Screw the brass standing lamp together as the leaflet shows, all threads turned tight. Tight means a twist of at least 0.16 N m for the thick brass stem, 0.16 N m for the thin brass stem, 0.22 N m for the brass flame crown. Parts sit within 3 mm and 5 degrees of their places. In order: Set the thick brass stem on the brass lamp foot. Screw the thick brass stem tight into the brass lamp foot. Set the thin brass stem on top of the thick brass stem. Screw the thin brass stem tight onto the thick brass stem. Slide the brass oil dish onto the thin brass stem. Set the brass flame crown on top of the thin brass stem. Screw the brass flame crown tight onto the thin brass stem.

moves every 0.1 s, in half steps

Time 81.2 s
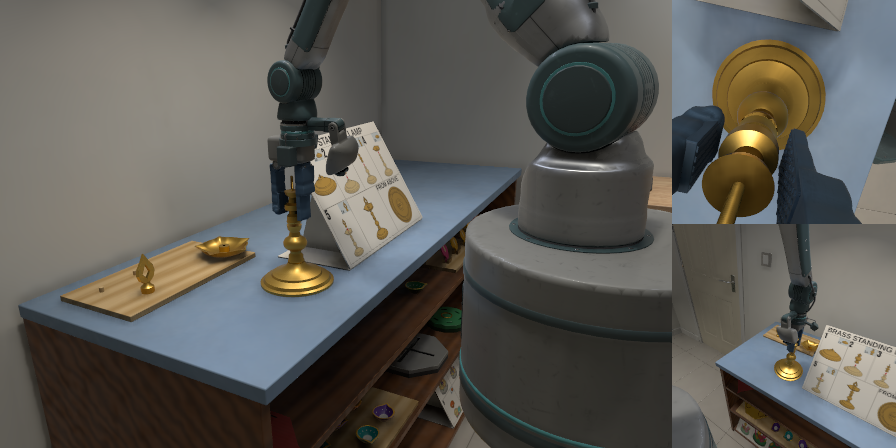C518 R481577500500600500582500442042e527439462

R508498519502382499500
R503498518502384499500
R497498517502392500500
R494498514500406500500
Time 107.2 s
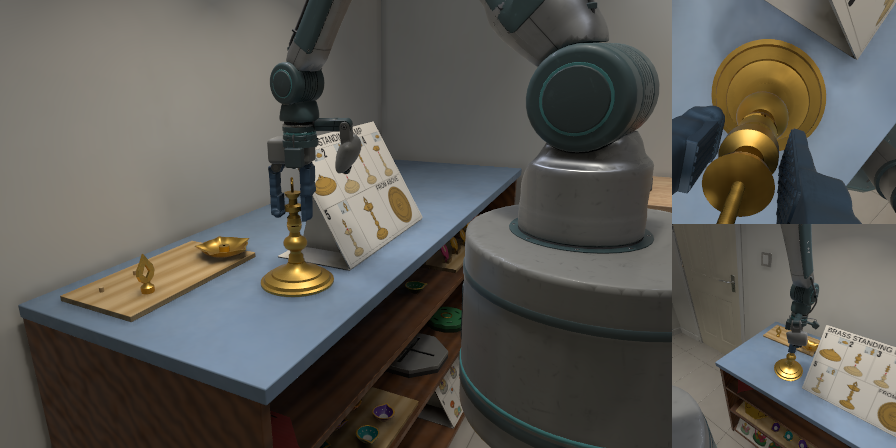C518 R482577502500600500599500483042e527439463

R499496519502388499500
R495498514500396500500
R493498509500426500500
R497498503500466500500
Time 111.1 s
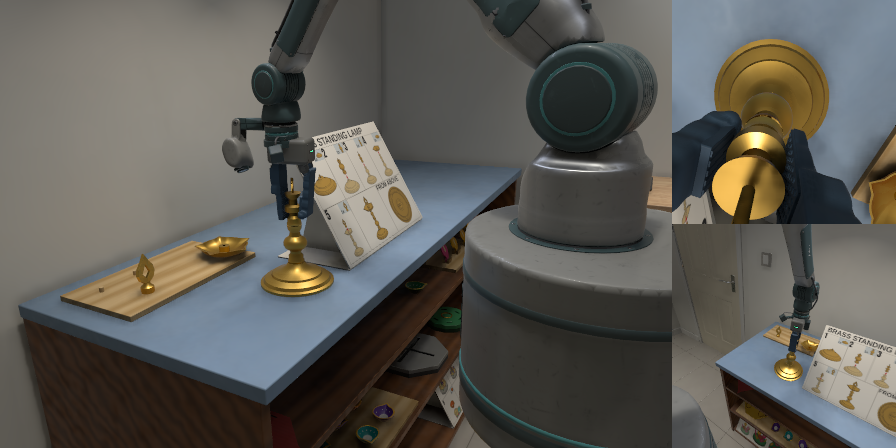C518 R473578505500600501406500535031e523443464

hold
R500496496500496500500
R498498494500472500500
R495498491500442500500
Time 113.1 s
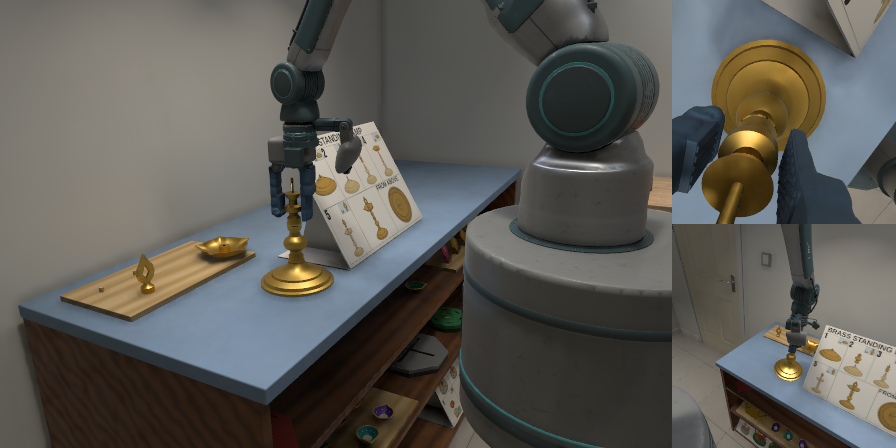C518 R482577502500600500598500481042e527439463

R497498517500390500500
R494498512502406500500
R494498507502442500500
R497498501
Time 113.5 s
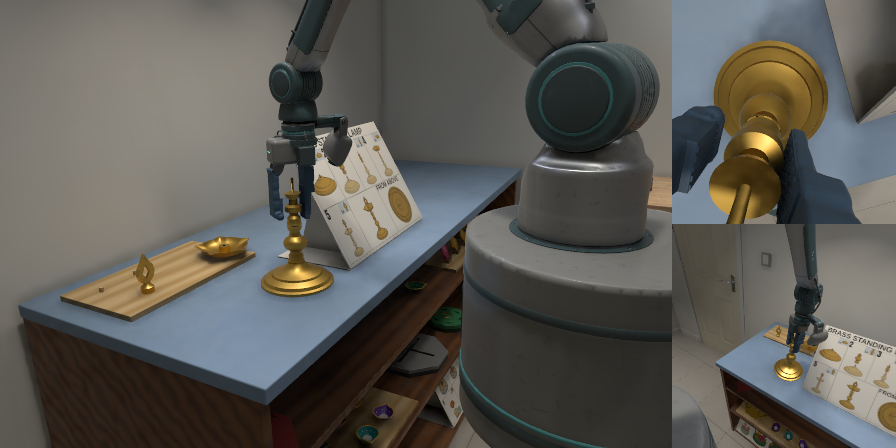C518 R481577505500600500590500544042e527440464

hold
hold
R501498498500500500483
hold
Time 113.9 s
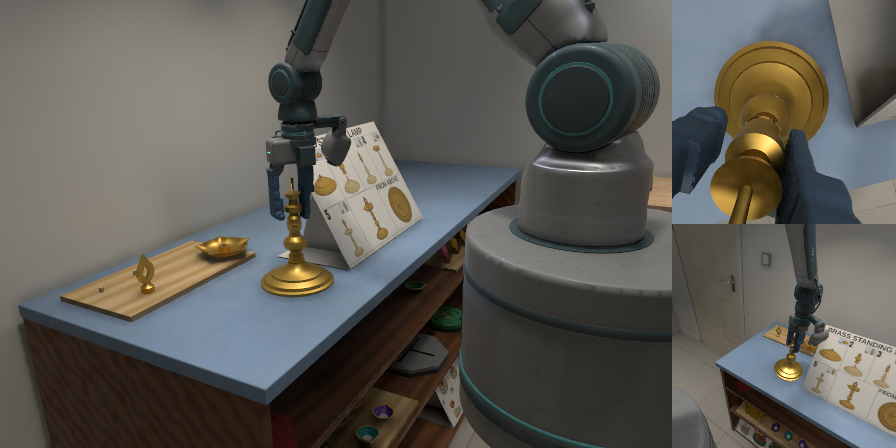C518 R480577505500600500589500545040e527441465

hold
hold
R504498496500520500500
R504498491502552501493
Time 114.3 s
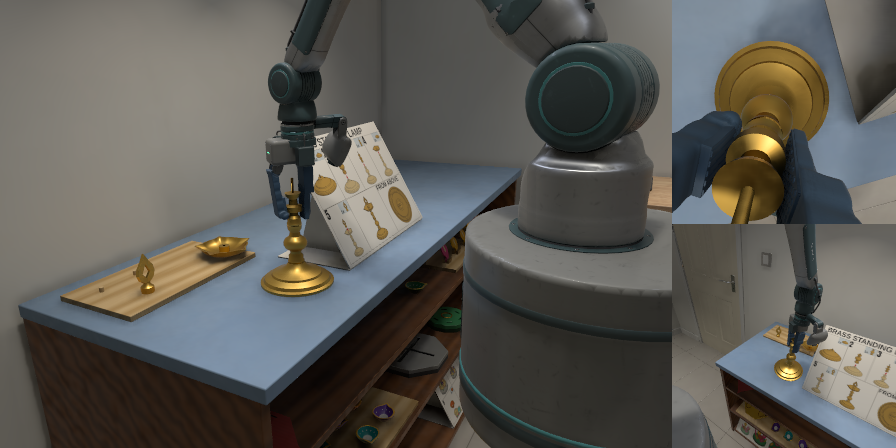C518 R480578505500600500593500536031e527441464

R504498486501582503500
R503498482499600502500
R501498482498606502500
R497498482498610500500
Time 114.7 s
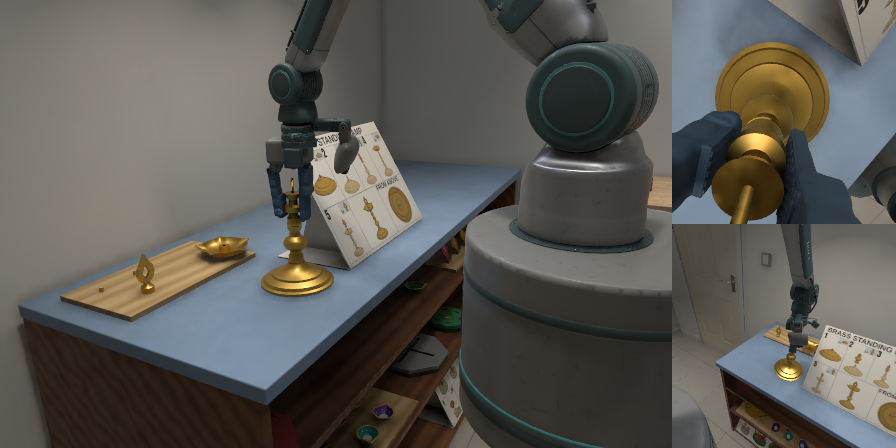C518 R481578502500600501595500467031e527439463

R494498483498610500500
R492498484498610501500
R489498486498610501500
R487498488499612501500
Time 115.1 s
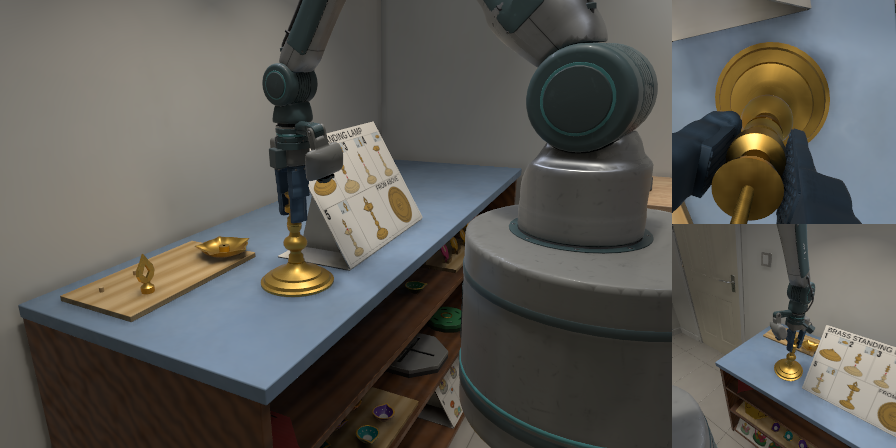C518 R478578499501600501543501410031e526440461

R486498492498612503500
R485498495499610504500
R484498498500610502500
R484498501498612502500
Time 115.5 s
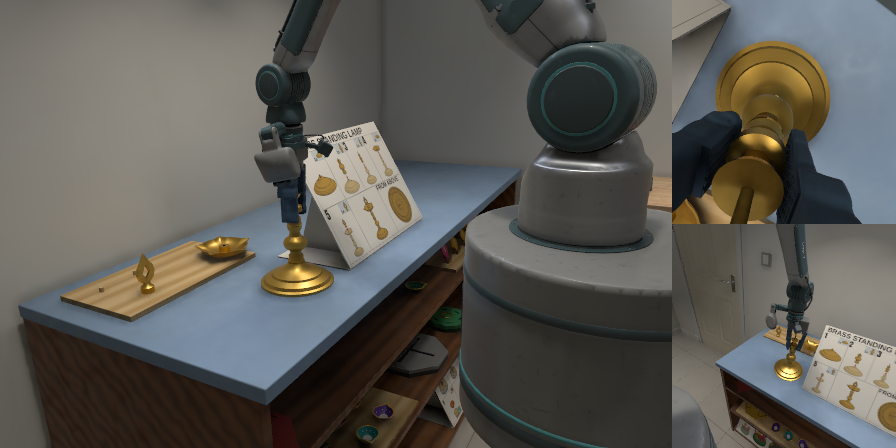C518 R475578499501600501466501406031e524440461

R486498503499612502500
R487498506499610503500
R490498507498600501500
R493498507499584501500
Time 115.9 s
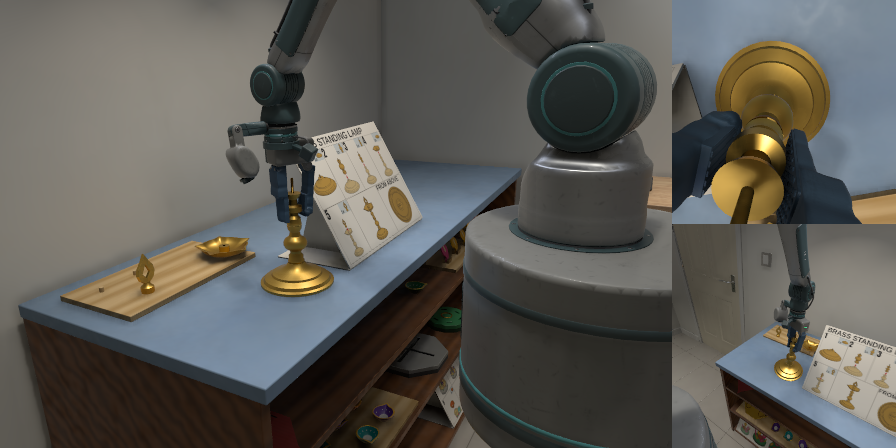C518 R473578501501600500412501453031e523442462

R496498507501568503500
R498498505501554503500
R499498504499548502500
R499498504500544502500
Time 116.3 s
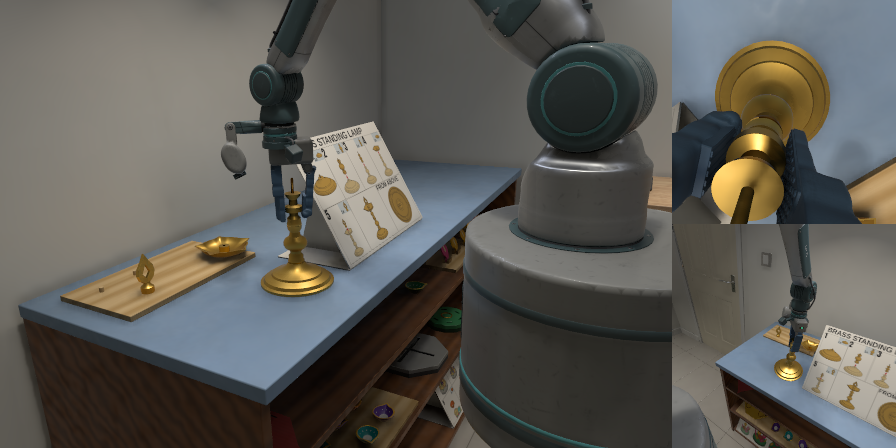C518 R473578502501600500401501486031e523443463

R499498504500544502500
R500498504500544502500
R500498502500536502500
R500498500500520502500
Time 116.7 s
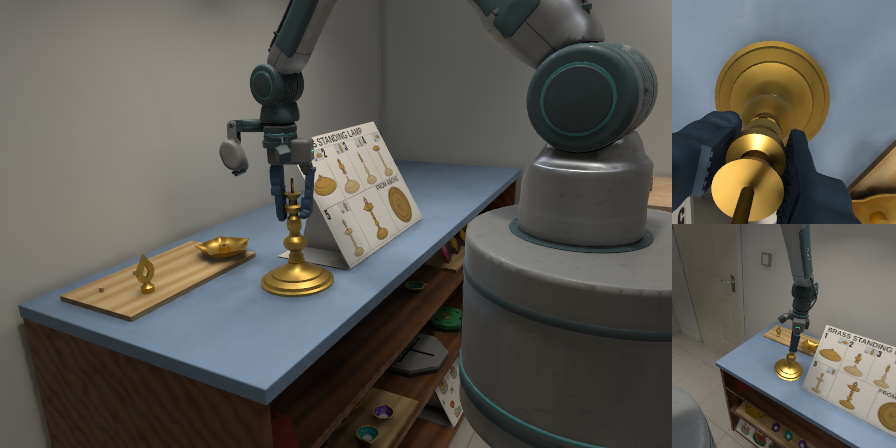C518 R473578504501600500401501514031e523443464

hold
hold
R500498498500504502512
hold
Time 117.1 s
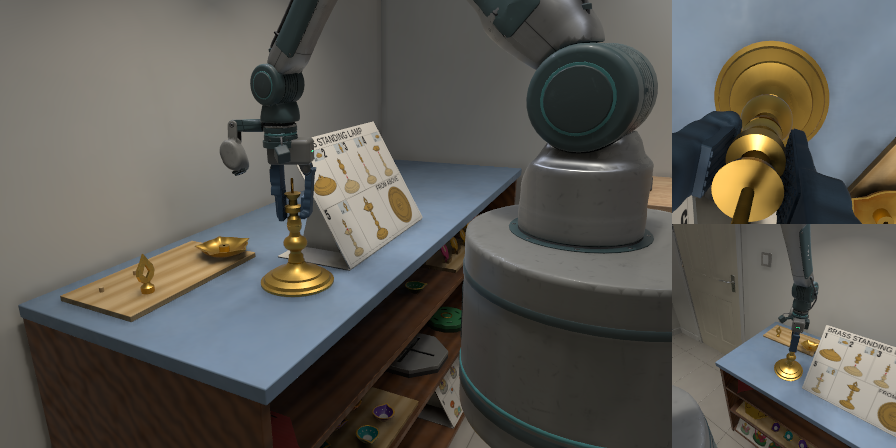C518 R473578504501600500401501517031e523443464

hold
R500494498
R498472498500492500500
R496444499500480500500
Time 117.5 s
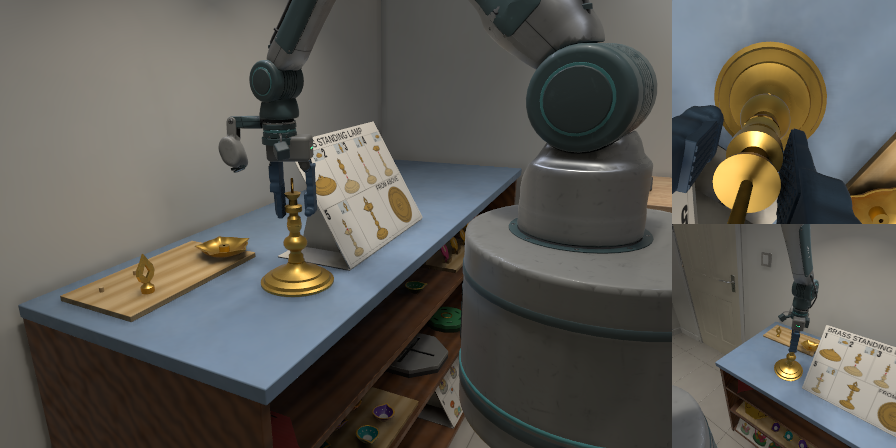C518 R472576503500600500401500516043e523442463

R495412495500468500500
R497392492502458502500
R486394497506452508500
R472412505514452512500
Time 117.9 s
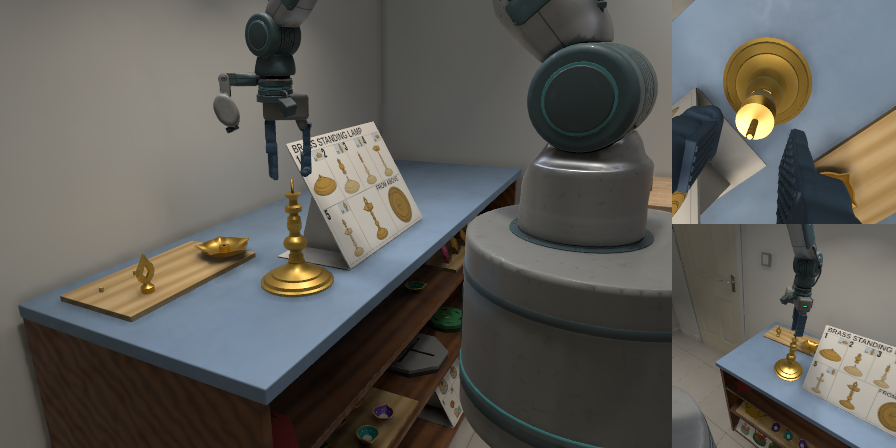C518 R470555503496600503401497484043e531433456

R456446515523460523500
R448472522530468533500
R445488524535474537500
R441492528537476538500
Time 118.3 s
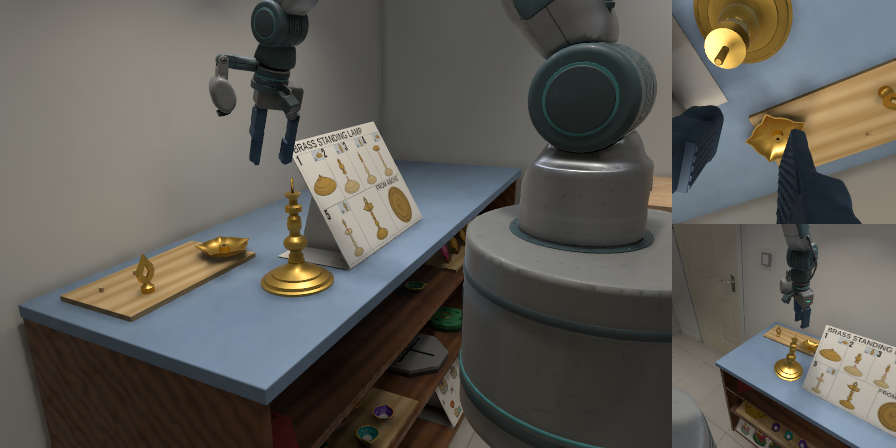C518 R459549507472594521410482460043e535429451

R439500530538482539500
R441508530537488540500
R448520531534494536500
R456528532532498531496
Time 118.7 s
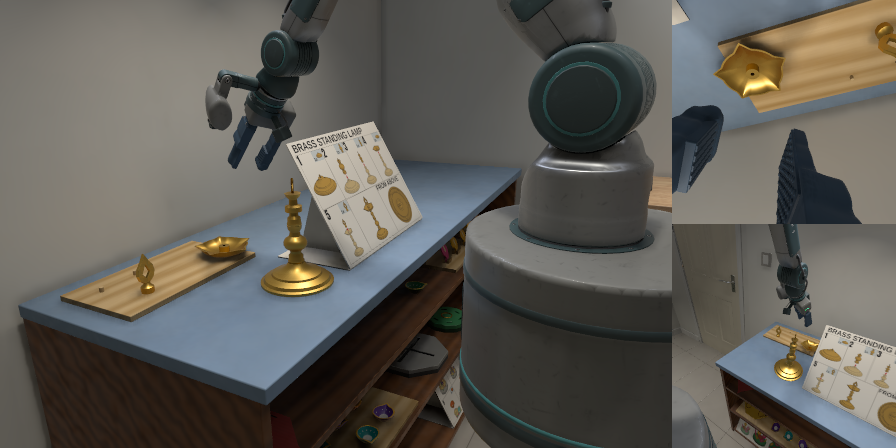C518 R448551513450579536419473448043e533431452

R458550535528502516500
R459574540525506499500
R462596544522508486496
R470610543520510481500
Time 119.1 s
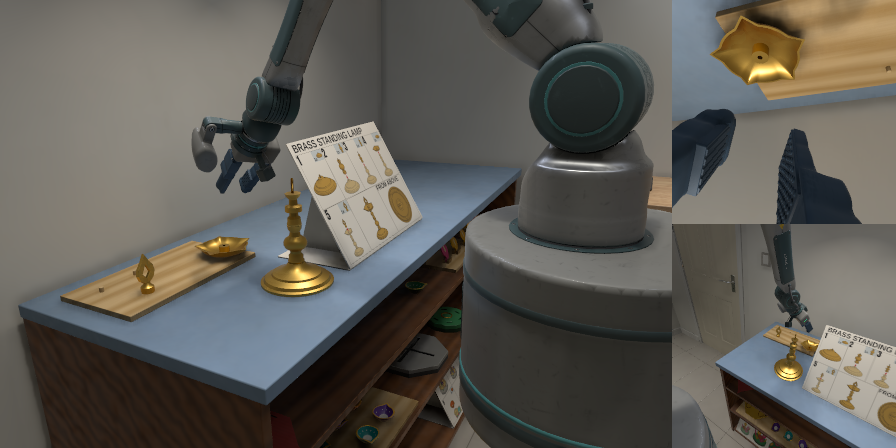C518 R438568522451570552418483446035e519443458

R478610540517510479500
R484598535515508483500
R488574527512506486497
R494552519508504490500
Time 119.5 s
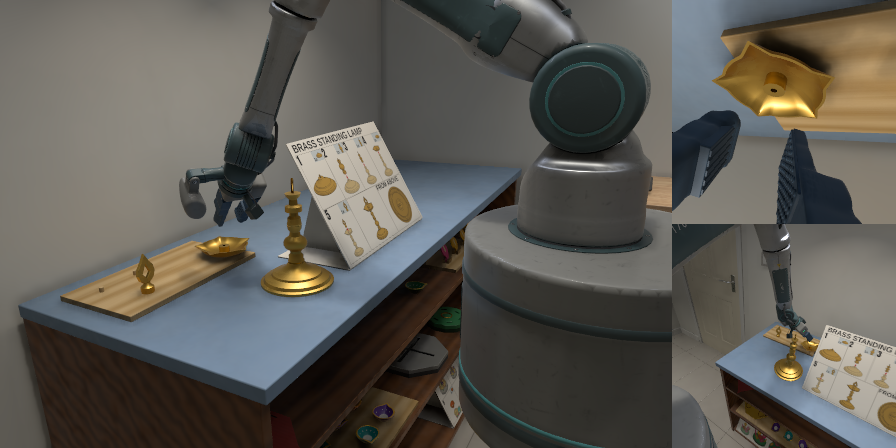C518 R434586529462570561414498449032e505460463

R497530510506502494500
hold
R502500501
hold
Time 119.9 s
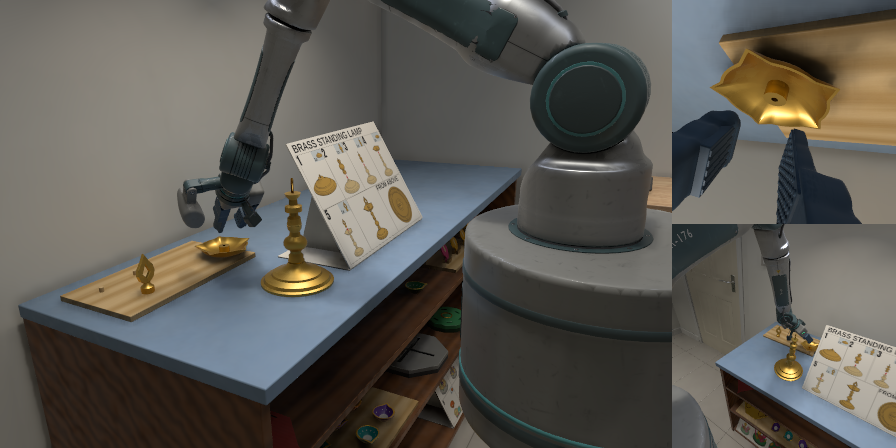C518 R433589530464569562414500449032e502465463

hold
hold
R495516513
R487534527
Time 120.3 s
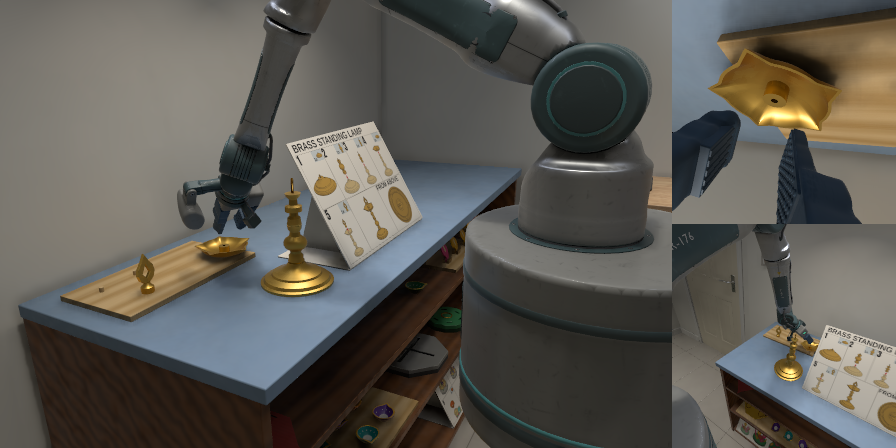C518 R432591532464569562414500449032e502466464

R482544534497500501500
R483538532
R487534530
R487534527
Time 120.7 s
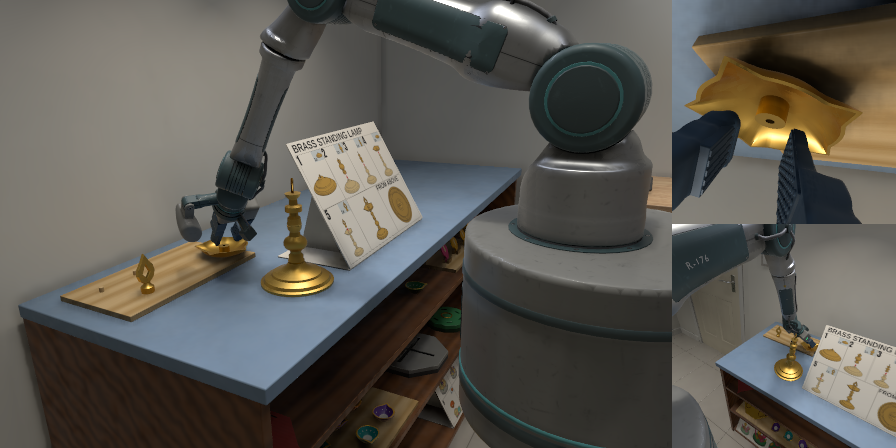C518 R428600538464570561414500449032e499476469

R489528523502502501500
R492522518
R497512510
hold
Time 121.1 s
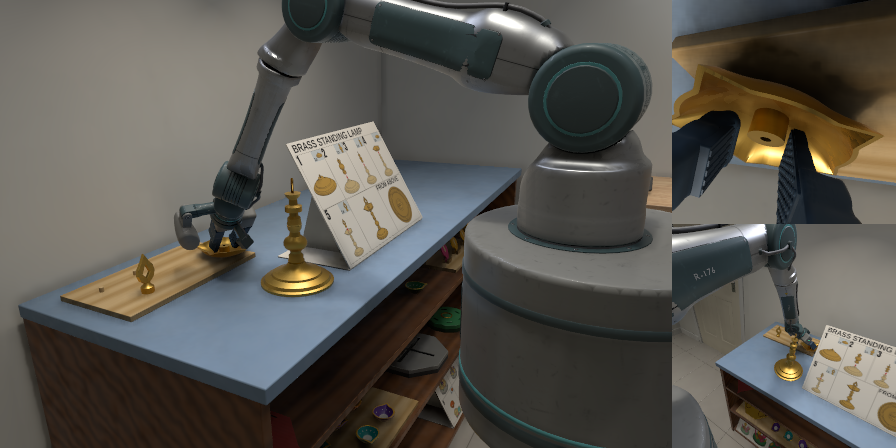C518 R426604542464570562413500450032e498483471

hold
hold
R503496502
R505496503500498500468
hold
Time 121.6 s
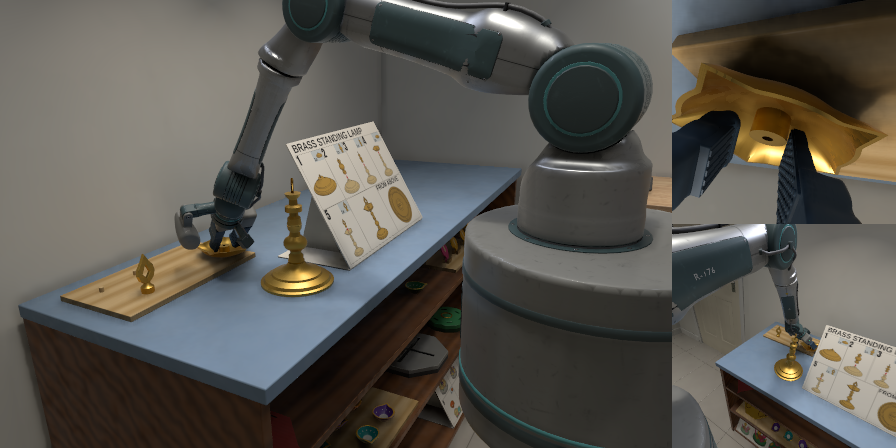C518 R427604542464570562413500450032e498483471

hold
hold
R503494499
R501482498
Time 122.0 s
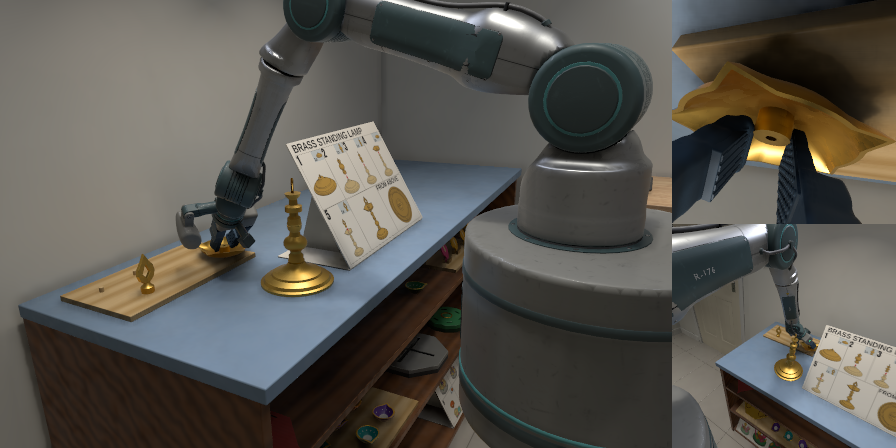C518 R427604542464570562414500449022e498482472

R502464497
R499438490
R499414481500498500500
R498394471500496500500
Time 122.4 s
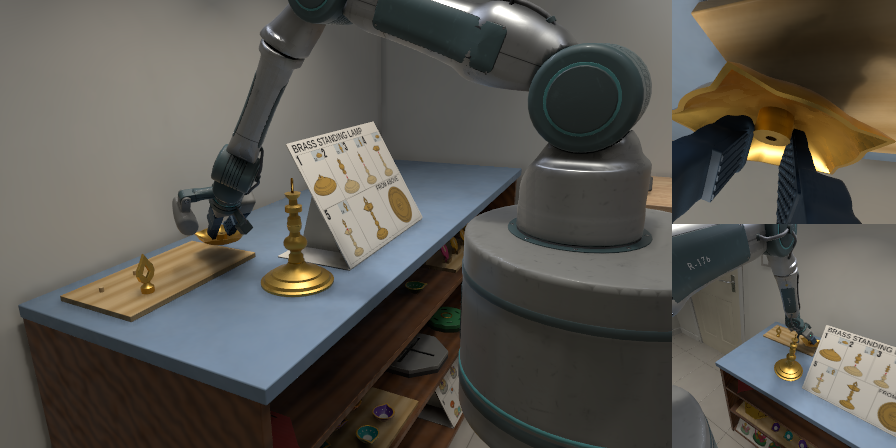C518 R426594540463570562414500449022e500474469

R504382465500494500500
R515380455500486500500
R528384447497478501500
R544390440497470501500
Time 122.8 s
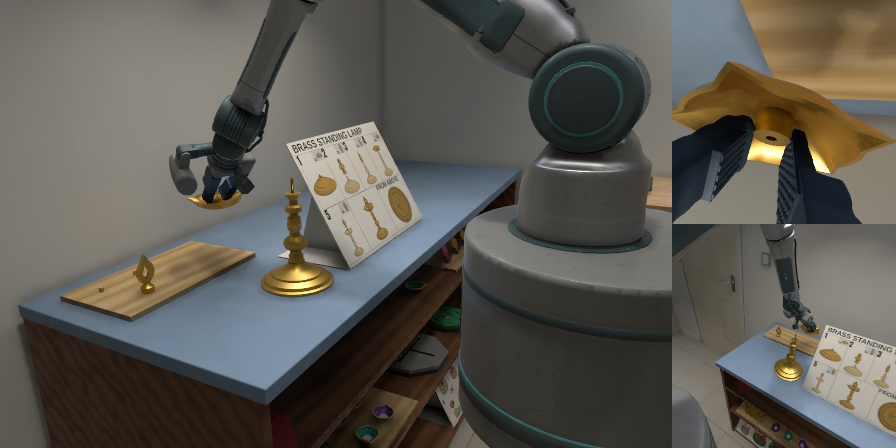C518 R428573533459570559418499443022e510454462

R552398439498468499500
R555416441500470500500
R553432448500472500500
R559444449501474499500
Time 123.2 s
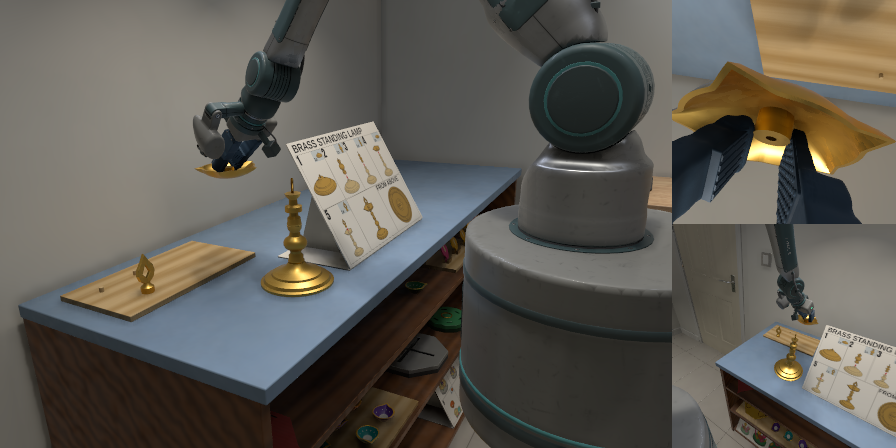C518 R439553520446570547434498425022e525436455

R578450446501482499500
R597460441502490499500
R608480444500498500500
R607496452500504500500
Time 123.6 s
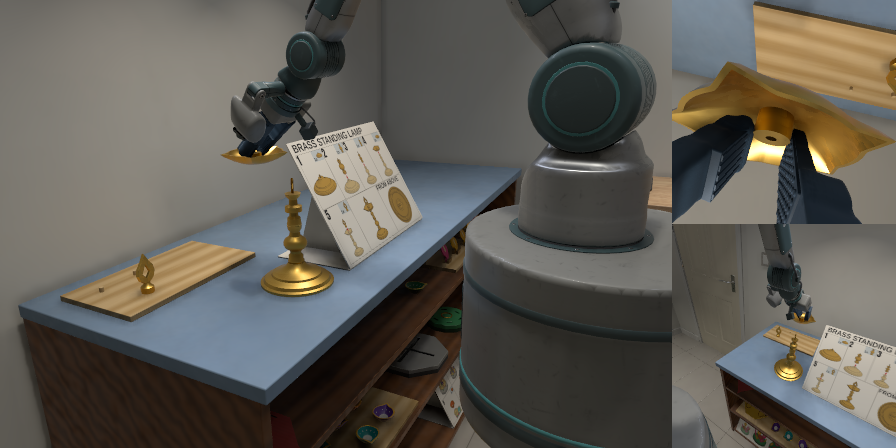C518 R456546509442569543440500420022e540425447

R590506463
R568510473499504498500
R542516483
R521518491
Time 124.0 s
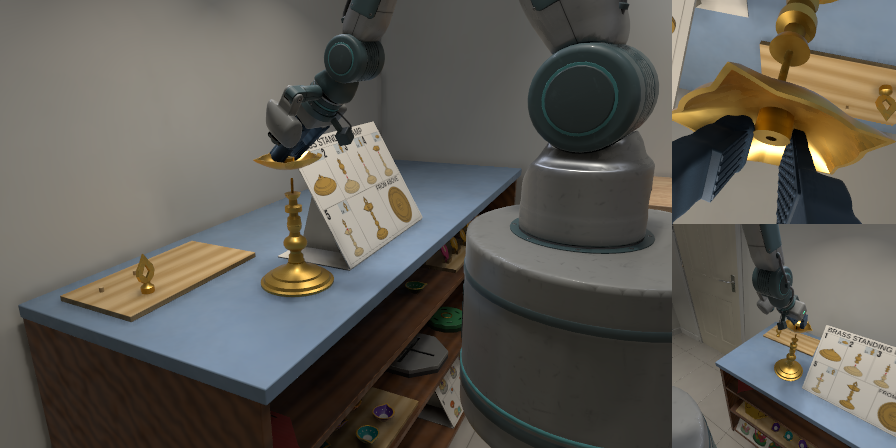C518 R471548503443570544438499421022e546422444

R508510497502502499500
hold
hold
R503496498
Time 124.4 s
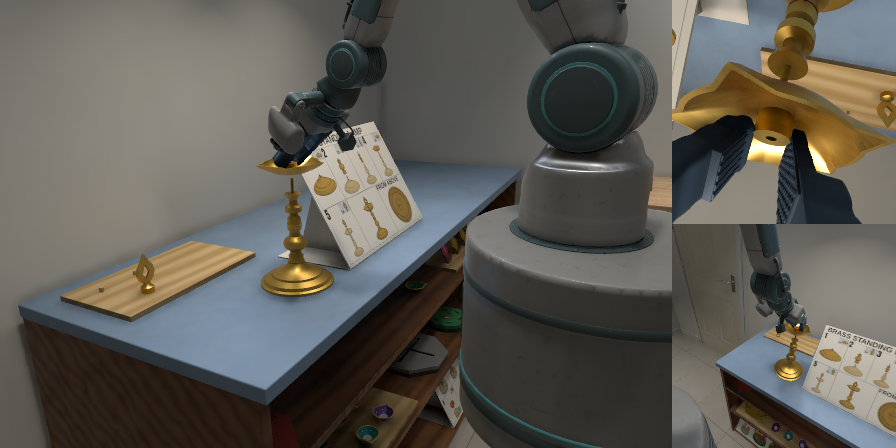C518 R471550503444570545438500422022e545423445

hold
R503502500
R503506500
R501508502
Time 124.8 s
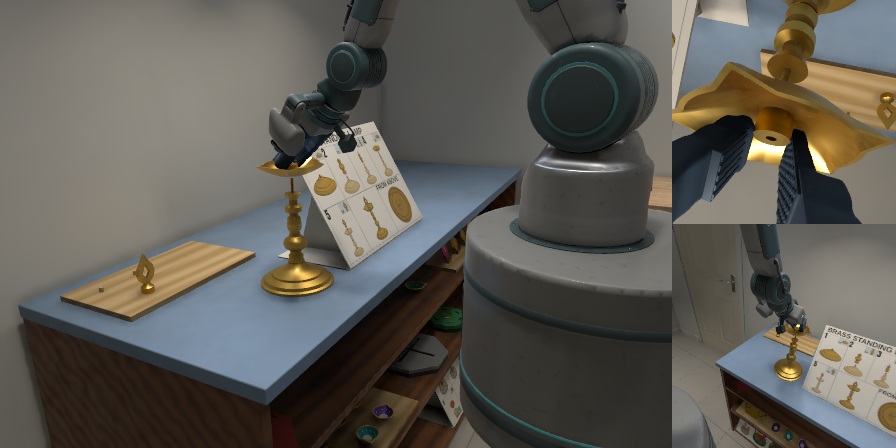C518 R472551503444570545438500422022e544423446

R503506500
R503506500
R503508498
R502508499
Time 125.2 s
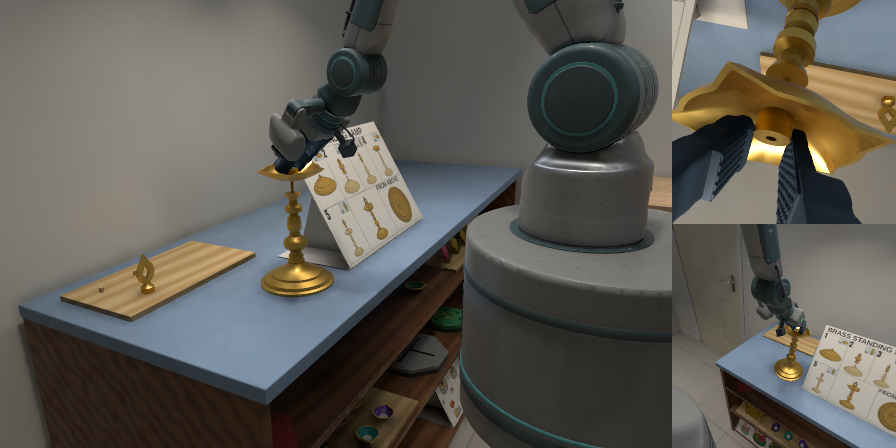C518 R472553503444570545438500422022e543424447

R502508499
R502506499
R503506498
R503506498
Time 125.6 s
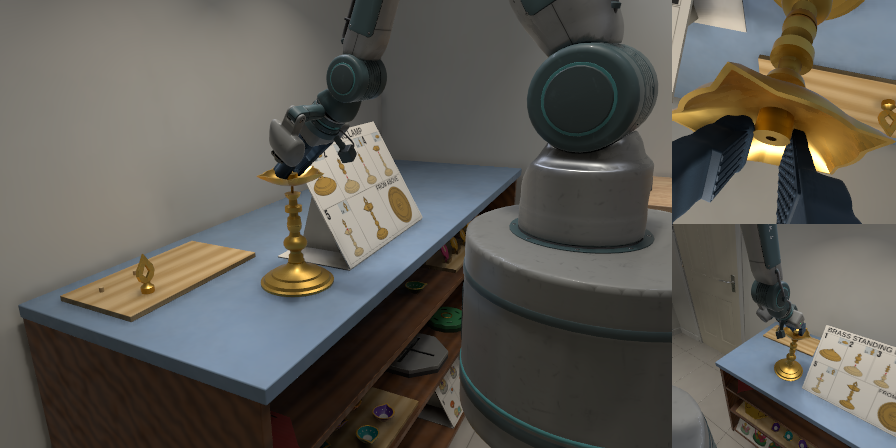C518 R471555503444570545438500422022e541425448

R503508498
R502508499
R502508499
R502506499
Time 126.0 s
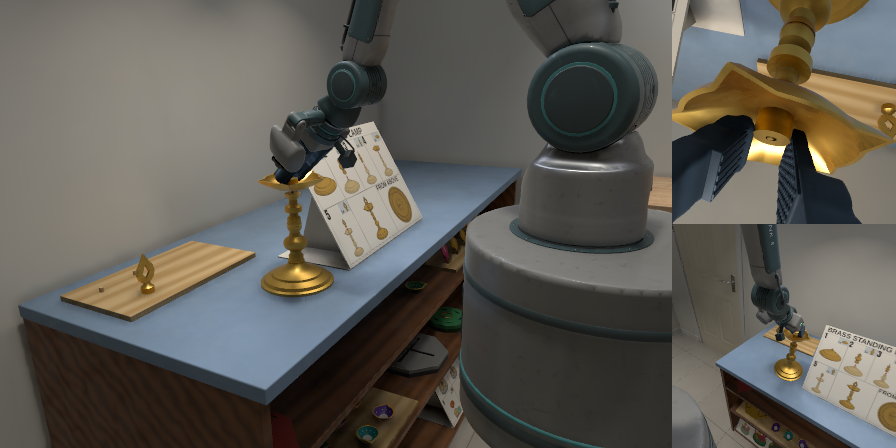C518 R471558503444570545438500422022e539427450

R503506498
R503506498
R502506499
R502502499
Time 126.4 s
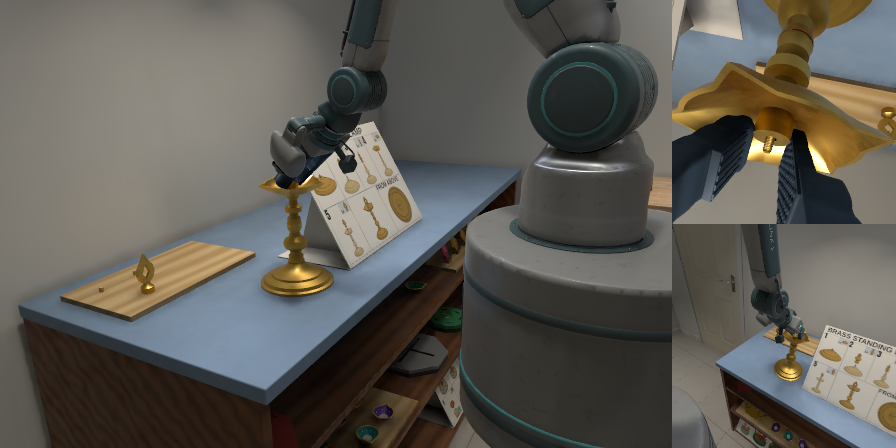C518 R472560503444570545438500422022e537428451

hold
hold
R502500499500500500510
hold
hold
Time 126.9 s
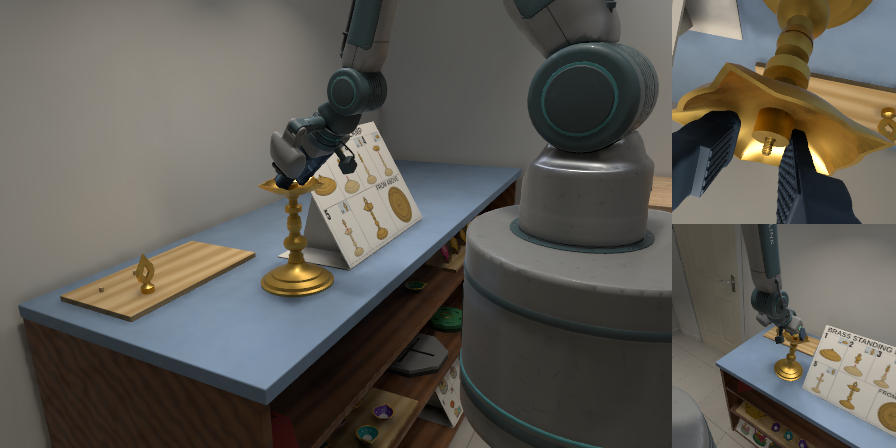C518 R471560503444570545438500422032e537428451

hold
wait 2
R503490498
R500468497
R492450493502492496500
